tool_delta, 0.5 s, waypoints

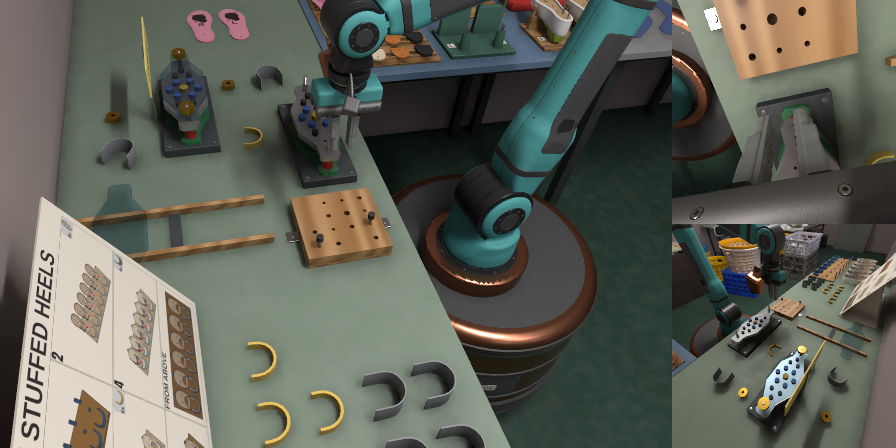R 54 626 804, 0 100 1, -96 0 -26, 19. Camera 1512, 5 72 69, 100 -7 0

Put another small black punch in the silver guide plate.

R614473528500501500500
